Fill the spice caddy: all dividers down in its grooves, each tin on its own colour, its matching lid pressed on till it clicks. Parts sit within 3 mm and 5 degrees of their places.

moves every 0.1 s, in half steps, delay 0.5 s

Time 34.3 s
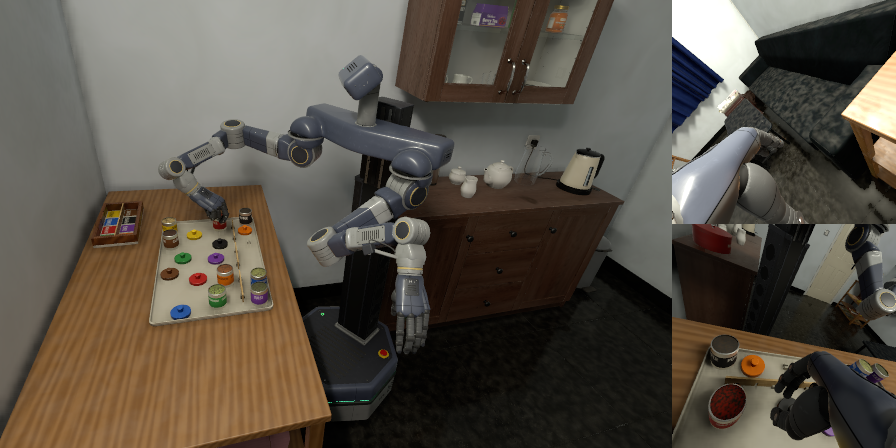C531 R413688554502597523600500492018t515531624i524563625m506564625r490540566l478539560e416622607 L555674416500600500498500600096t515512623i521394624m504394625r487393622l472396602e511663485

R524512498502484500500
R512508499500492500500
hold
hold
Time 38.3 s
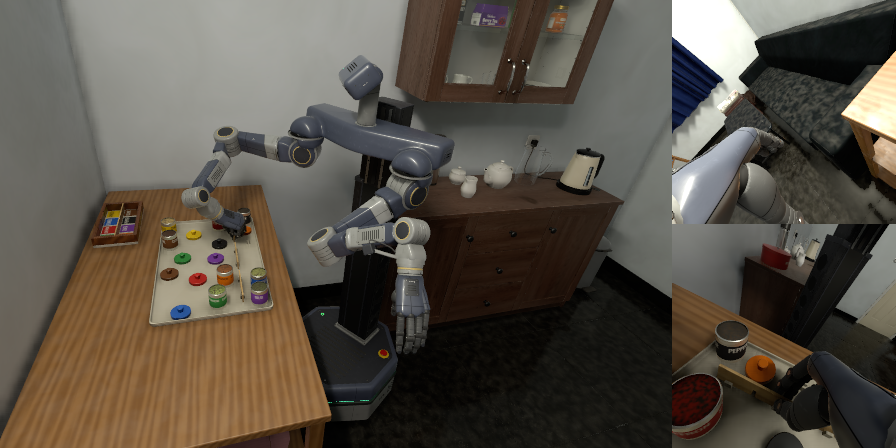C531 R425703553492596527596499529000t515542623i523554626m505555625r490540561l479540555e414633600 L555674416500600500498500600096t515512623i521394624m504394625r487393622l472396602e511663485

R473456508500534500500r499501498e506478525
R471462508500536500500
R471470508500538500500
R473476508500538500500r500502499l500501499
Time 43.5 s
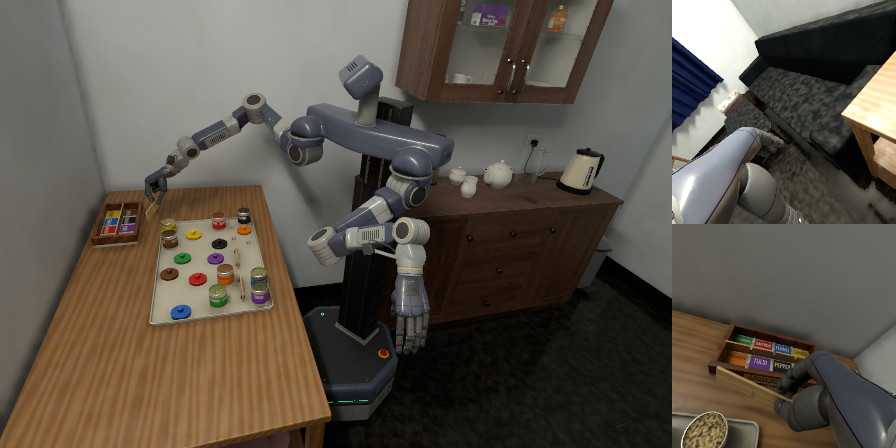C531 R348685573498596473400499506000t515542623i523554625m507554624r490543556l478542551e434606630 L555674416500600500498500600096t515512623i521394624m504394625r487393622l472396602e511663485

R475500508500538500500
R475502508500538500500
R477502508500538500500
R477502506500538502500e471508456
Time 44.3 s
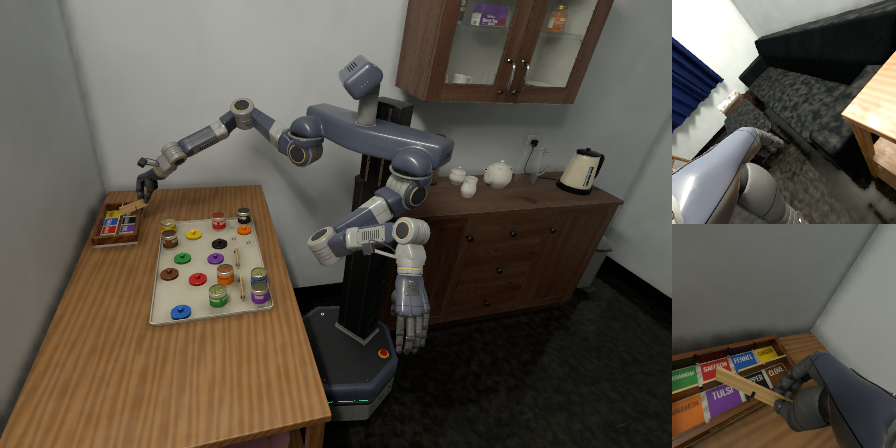C531 R336686576483596478420500560000t515542623i523554625m507554624r490543556l478542551e424609618 L555674416500600500498500600096t515512623i521394624m504394625r487393622l472396602e511663485

R478504504500536500500m498478485
R478506504500534500500
R482508505500528500500
R488512503502522500500
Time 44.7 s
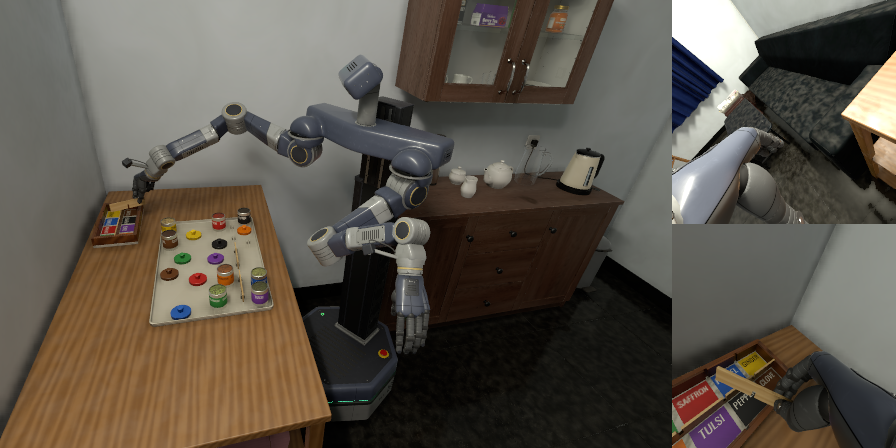C531 R329687578477596483440500580000t515542623i523554625m507554624r490543556l478542551e418612608 L555674416500600500498500600096t515512623i521394624m504394625r487393622l472396602e511663485

R494508504502514502500
hold
R502498502500500500500
hold
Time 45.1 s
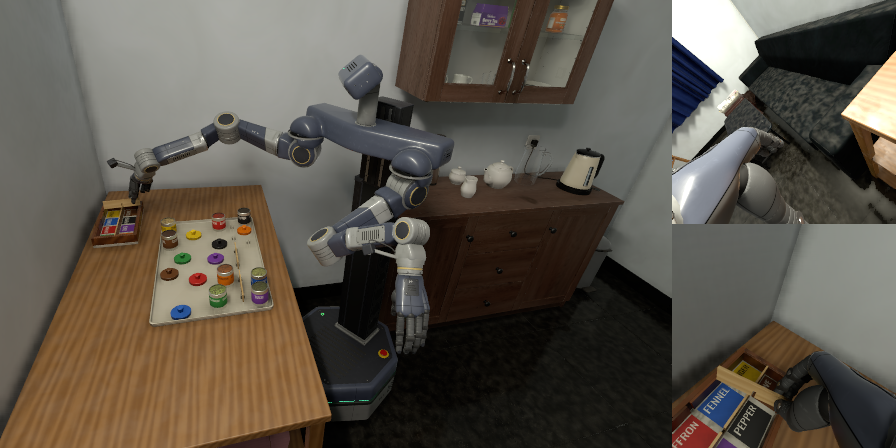C531 R324689579474596489462501593000t515541623i523554625m505554624r490543556l478542551e414619597 L555674416500600500498500600096t515512623i521394624m504394625r487393622l472396602e511663485

hold
hold
R502500496504500502500
R502502494510502503500
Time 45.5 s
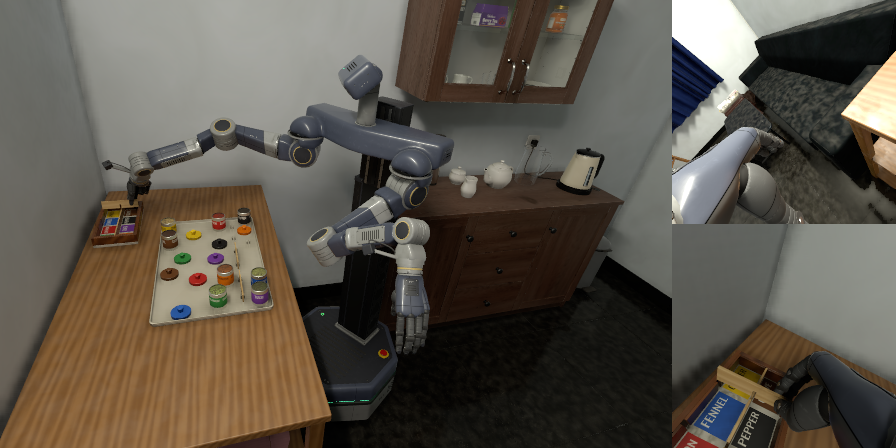C531 R322691579473596491468500595000t515541623i523554625m505554624r490543556l478542551e413621593 L555674416500600500498500600096t515512623i521394624m504394625r487393622l472396602e511663485

R503506492514504503500
R501506490516504503500
R503506492512502503500
R502506498
R502504504
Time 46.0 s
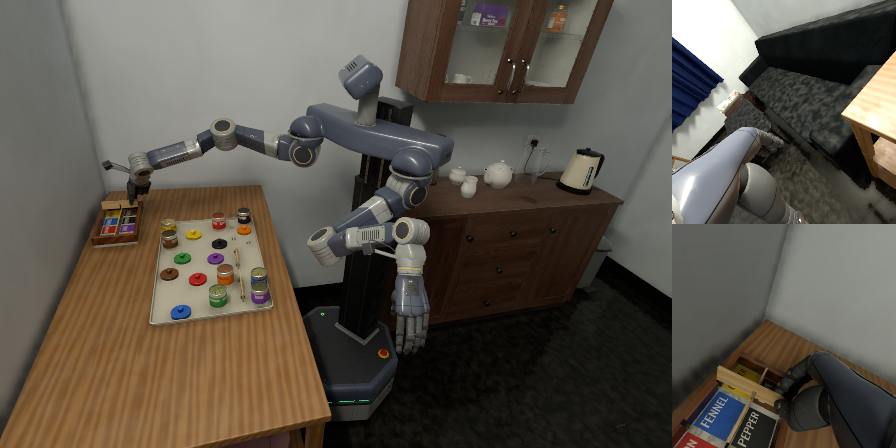C531 R322691579473596493468498595000t515541623i523554625m505554624r490543556l478542551e412622591 L555674416500600500498500600096t515512623i521394624m504394625r487393622l472396602e511663485

R502502506
R501502508
R501502508
R504502504t505537478i494476487m499479486
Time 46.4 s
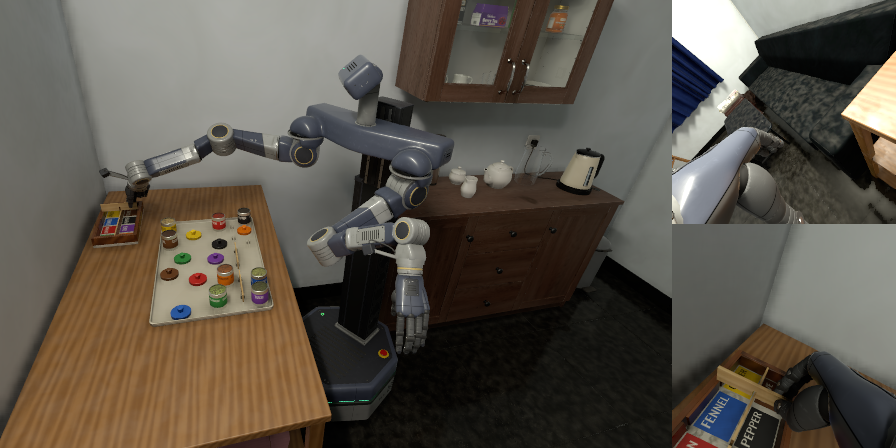C531 R322693577471596503470488595000t515541623i523554625m505554624r490543556l478542551e412624586 L554674416500600501498499600096t515512623i521394624m504394625r487393622l472396602e511663485

R506498500
R508498497
R508498495
Re499496490
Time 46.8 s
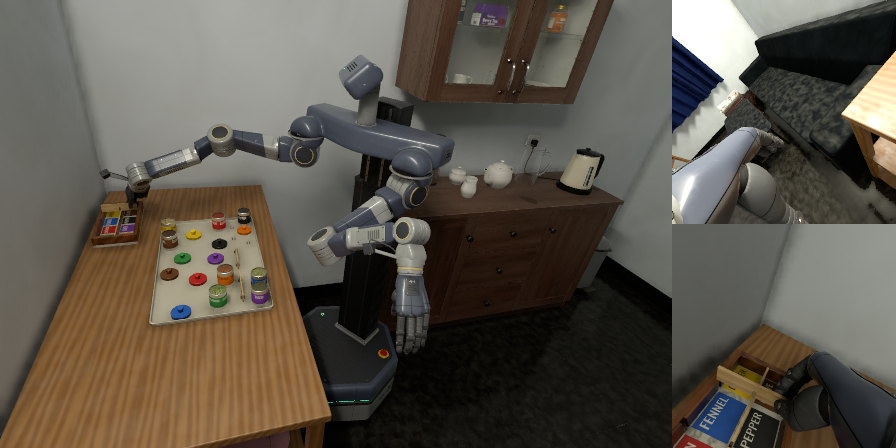C531 R322694579471596503470488595000t515541623i523554625m505554624r490543556l478542551e412625586 L555674416500600500498500600096t515512623i521394624m504394625r487393622l472396602e511663485

R504498498
R502498502
R502498504
R502500504
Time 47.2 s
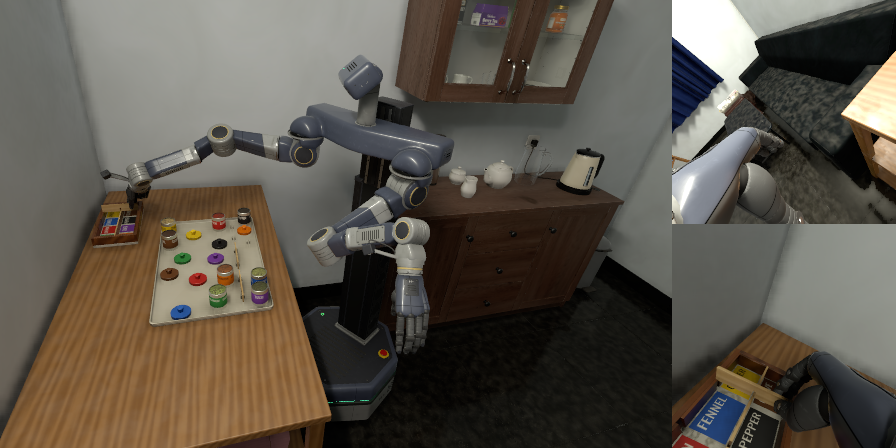C531 R322694578471596503471488595000t515541623i524553625m506554624r490543556l478542551e412625587 L555674416500600500498500600096t515512623i521394624m504394625r487393622l472396602e511663485

R502504500
R502508498
R502508498
R504508500
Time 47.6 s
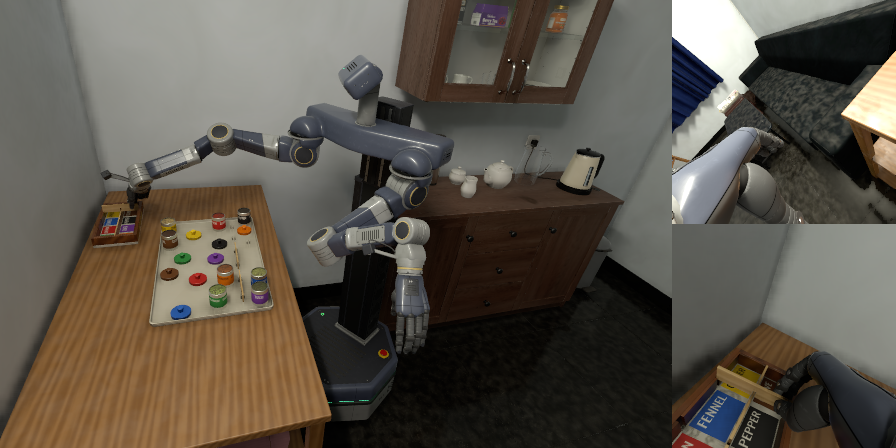C531 R322694579471596503470488595000t515541623i524553625m506554624r490543556l478542551e412624587 L555674416500600500498500600096t515512623i521394624m504394625r487393622l472396602e511663485

R504510500
R502510500
R502508498
R502512498
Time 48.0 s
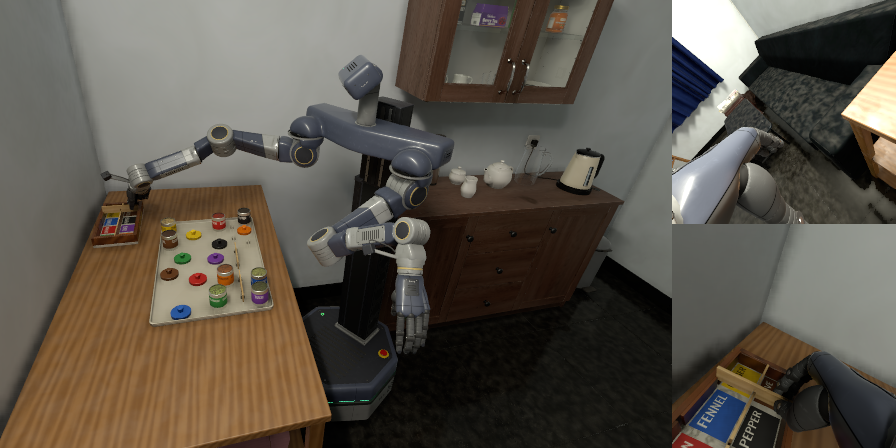C531 R322696578471596503470488595000t515541623i524553625m506554624r490543556l478542551e412625586 L555674416500600500498500600096t515512623i521394624m504394625r487393622l472396602e511663485

R502516498
R502516498
R502518498
R502520498
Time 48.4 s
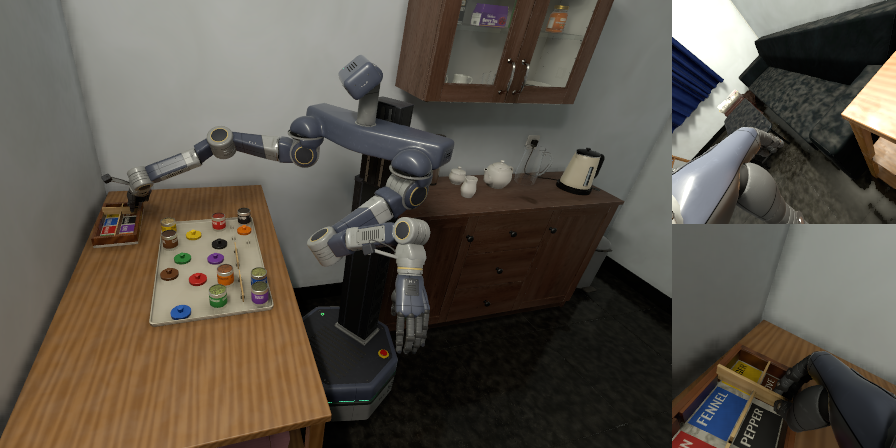C531 R322698579471596503471488595000t515541623i524553625m506554624r490543556l478542551e412627585 L555674416500600500498500600096t515512623i521394624m504394625r487393622l472396602e511663485

R500502500500500498500
hold
hold
hold
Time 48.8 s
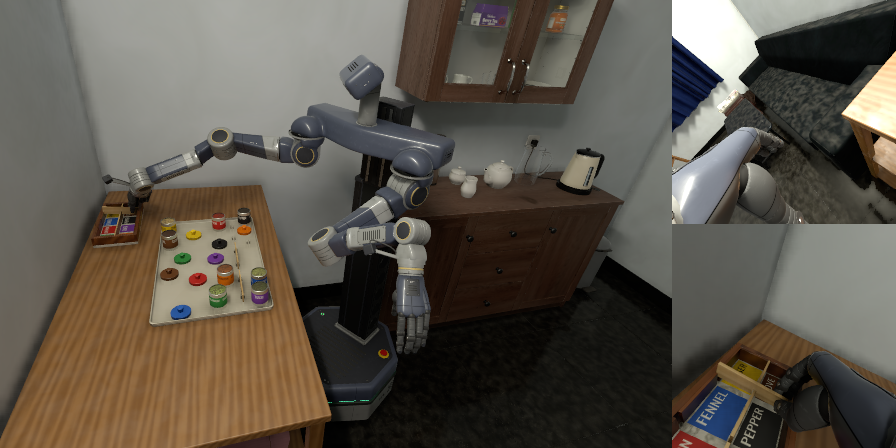C531 R322698579470595503471488595000t515541623i524553625m506554624r490543556l478542551e412628585 L555674416499600501498499600096t515512623i521394624m504394625r487393622l472396602e511663485

hold
hold
R502500498500498498500
R502496500500498494500
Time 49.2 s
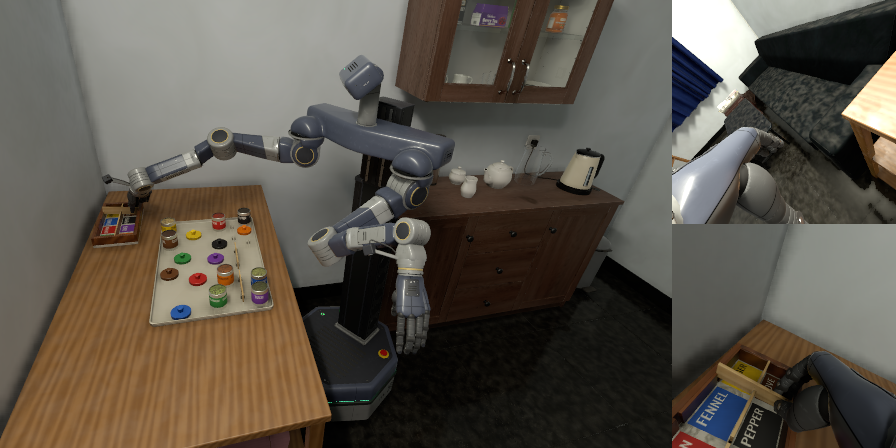C531 R322698579470595503471488595000t514541623i524553625m506554624r490543556l478542551e412628585 L555674416500600501498499600096t515512623i521394624m504394625r487393622l472396602e511663485

R500490500499500492500
R502486502499502490500
R504484502499500490500
R504488502498500494500
R504494498498500496500
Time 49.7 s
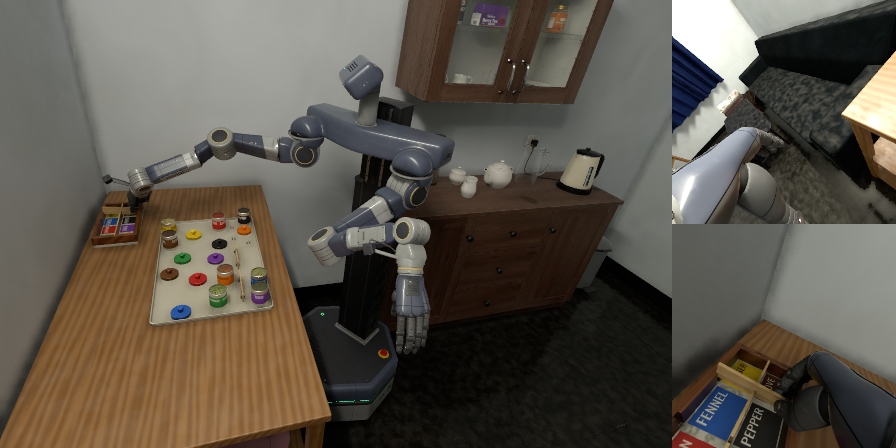C531 R322698579471596503471488595000t515541623i524553625m506554624r490543556l478542551e412628585 L555674416500600500498500600096t515512623i521394624m504394625r487393622l472396602e511663485

R504500494500500496500
R502502496502500496500
R500504498502500496500
R500508500502500494500
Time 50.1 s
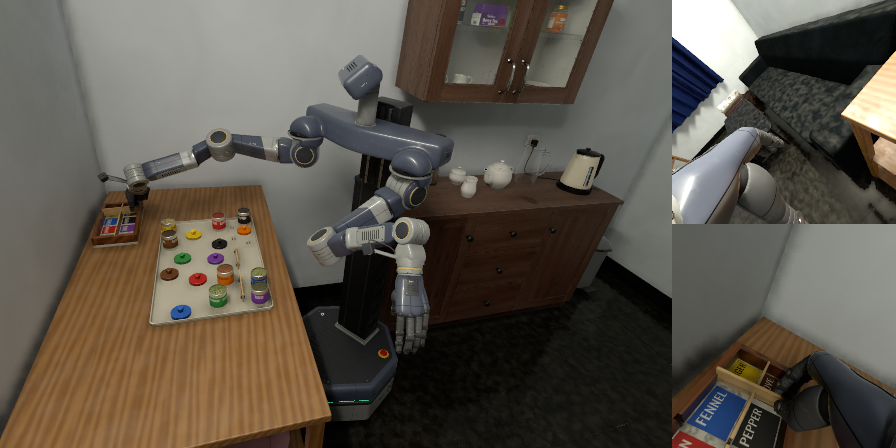C531 R322696579478597502470491595000t515541623i524553625m506554624r490543556l478542551e412628583 L555674416500600500498500600096t515512623i521394624m504394625r487393622l472396602e511663485

R502510500t506537478i493476486
R504508500
R504508500
R504510500
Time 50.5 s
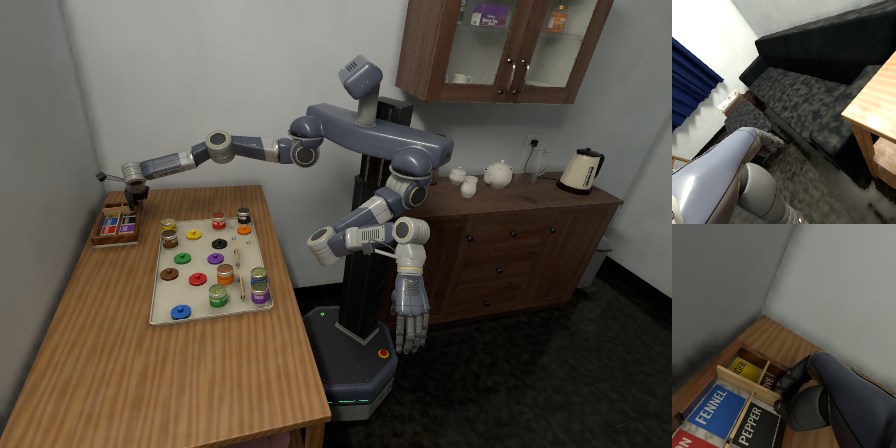C531 R322697578481598503470492595000t515541623i524553625m506554624r490543556l478542551e412630578 L555674416500600500498500600096t515512623i521394624m504394625r487393622l472396602e511663485

R504510500
R504510500
R504508500
R504506498
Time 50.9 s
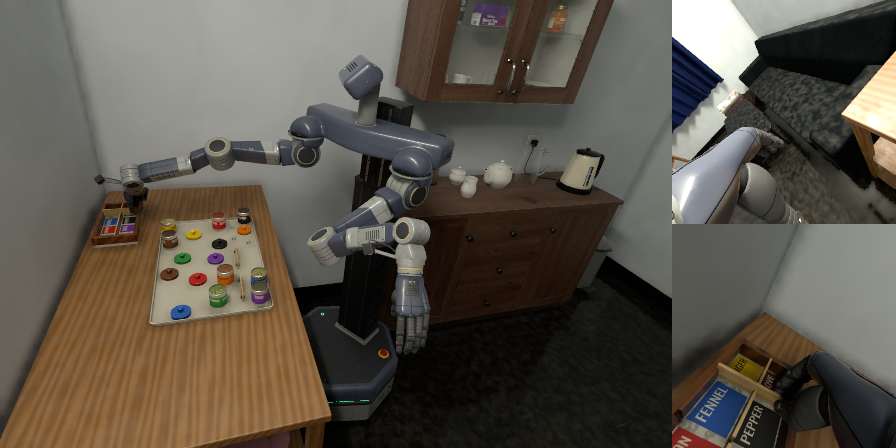C531 R322699578483598504471491595000t515541623i524553625m506554624r490543556l478542551e412633575 L555674416500600500498499600096t515512623i521394624m504394625r487393622l472396602e511663485

hold
hold
Rt503522490i496486494m499488493
R504504498t500502499i500499499m500499499
